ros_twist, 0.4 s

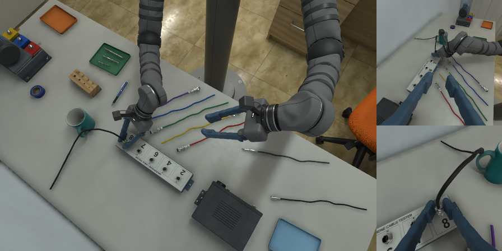R 686 -286 61, 51 -47 -72, -68 -73 0, 16. L 651 30 293, 2 -80 -60, -99 8 -14, 30. Camera 869 40 897, -32 -11 -94, -18 98 -5

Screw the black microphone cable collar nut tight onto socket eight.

right_twist: {linear: {x: -0.005, y: 0.001, z: 0.002}, angular: {x: 0.00, y: 0.00, z: -1.16}}
right_gripper: {position: 0.011}
left_twist: {linear: {x: 0.000, y: -0.001, z: 0.000}, angular: {x: 0.00, y: 0.00, z: 0.00}}
left_gripper: {position: 0.030}
